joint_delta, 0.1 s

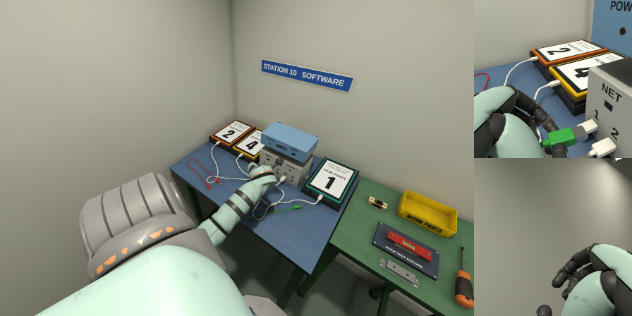R joints 14 49 -35 132 -6 -79 140, 474 -218 257, 77 34 -54, 61 -63 48, 14, tips 14 21 91, 14 58 91, 5 36 63. L joints 4 12 13 101 -3 -86 134, 440 478 79, 63 12 -77, 21 -98 3, 4, tips 14 -26 91, 16 -47 94, 6 -38 53. Torso joints 335. Base. Head 55 42. Camera 61 69 671, 40 62 -68, 82 -57 -4

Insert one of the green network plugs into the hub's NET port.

R500500500501500500500499t500500500m500500500 L546497520445474477548496t503481489i504520485m500500500 B500500500 E500500
